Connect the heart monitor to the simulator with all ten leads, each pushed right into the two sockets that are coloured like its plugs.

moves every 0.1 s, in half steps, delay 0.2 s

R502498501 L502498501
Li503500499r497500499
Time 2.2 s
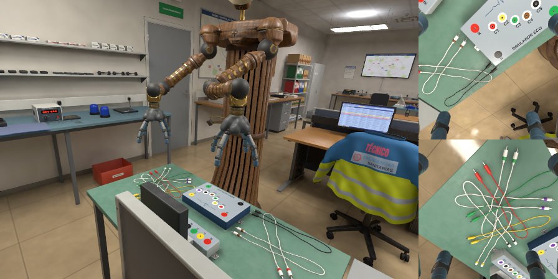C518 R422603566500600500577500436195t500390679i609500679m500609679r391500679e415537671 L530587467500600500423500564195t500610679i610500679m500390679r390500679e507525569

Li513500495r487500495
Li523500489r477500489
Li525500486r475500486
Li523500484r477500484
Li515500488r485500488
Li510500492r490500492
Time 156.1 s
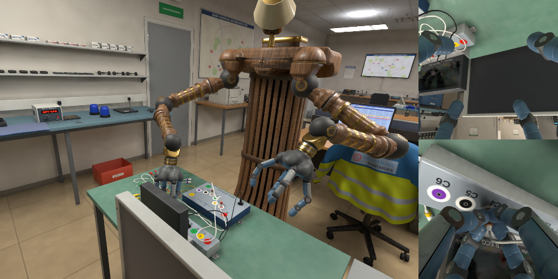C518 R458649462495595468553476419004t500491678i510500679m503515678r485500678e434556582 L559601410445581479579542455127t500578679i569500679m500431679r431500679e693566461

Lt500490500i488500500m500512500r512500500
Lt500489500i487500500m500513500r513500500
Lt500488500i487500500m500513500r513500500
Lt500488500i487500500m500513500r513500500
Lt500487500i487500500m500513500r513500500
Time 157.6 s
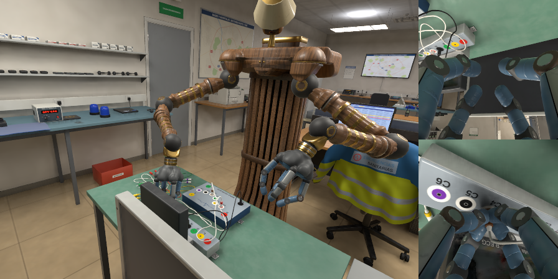C518 R458649462495595468553476419004t500491678i510500679m503515679r486500678e434556581 L559601410445581479579542455031t500529677i522500675m500478676r478500675e692566461

R501510503t500499500m500501500r499500500 Lt500500501i505500502m500495502r496500502
R501508503t500498500i501500500m500501500r499500500 Lt500499500i499500500m500501500r501500500
R501498503t500498500i501500500m499501499r498500499 Lt500507505i513500507m500486507r487500507
R501492503t500495500i505500500m499504499r496500499 Lt500504502
R501480503t500490500i510500499m497509498r490501499 Li507500503
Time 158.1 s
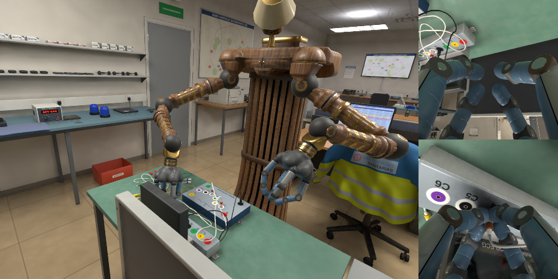C518 R458650462495595469553476418010t500488678i513500679m504518680r483499679e434556581 L558601410445581479579542455027t500526677i522500676m500478676r478500676e693566461

R500464504t500497500i503500499m497502499r498501500e492478498
R498442508505500498500t500494500i506500500m498505500r494500501e488460489
R498424508515500497500t500491501i509500501m499508501r492500501e488446475
R497414510525500495500t500486501i513500501m499511501r488500501e492436457
R496408512532500495500m499508501r492500501e497428444
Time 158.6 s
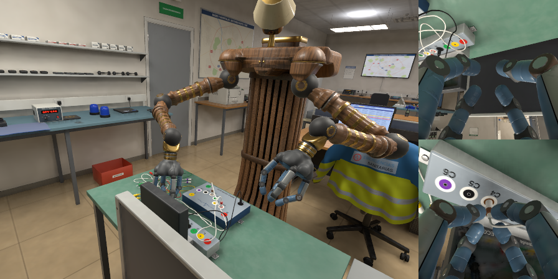C518 R458638463495596473552479417026t500479678i521500678m501525678r475500678e431548580 L559600410445581479579542455038t500529679i529500679m500471679r472500679e693566461

R496406520533500493500m500503500r497500500e499428447
R494408533532500495500t500502500i499500500m500498500r502500500
R486434559522500496500t500504498i495500498m500496498r504500498
R482464584t500502500i498500500m500499500r501500500
R478482599m500498500r502500500e474488577
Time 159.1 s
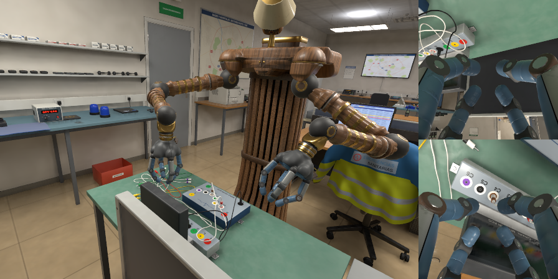C518 R456616472499600499552499414040t500471679i529500679m500530679r469500679e429531573 L559601410445581479579542455038t500529679i529500679m500471679r472500679e693566461

R475484600t500499501e476486587
R476486599e480488587
R479486598e485490587
R479486598e489488587
R479486598
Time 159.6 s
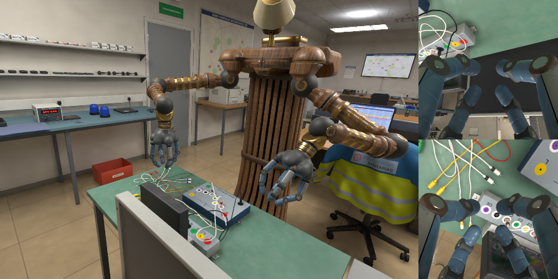C518 R450611498499600499552499414038t500471679i529500679m500529679r471500679e423528598 L559601410445581479579542455038t500529679i529500679m500471679r472500679e693566461

R478486599
R476486599
R477486592
R483488582e508484573
R489492553
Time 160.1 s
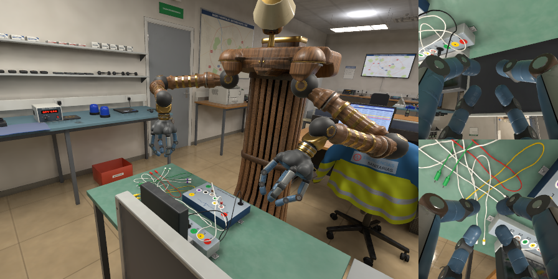C518 R444608523500600499552499414038t500471679i529500679m500529679r471500679e422525626 L558600410445581479579542455038t500529679i529500679m500471679r472500679e693566461

hold
hold
hold
R501500503
hold
